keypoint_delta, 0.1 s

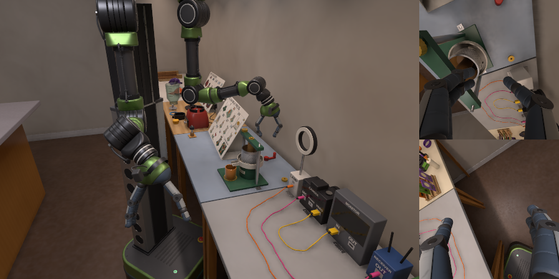R -131 454 499, 12 86 -50, -98 19 10, 126, tips 0 -75 146, 12 74 147, -12 74 147. L 277 510 1138, -4 99 -14, 98 1 -20, 49, tips 0 34 146, 12 -33 146, -12 -33 147. Base. Camera 745, 0 43 90, 100 0 0

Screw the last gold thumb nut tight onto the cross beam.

R500500501499500499499500499 L538558479497499496506500493t500500500i500500500m500500499 B500500500
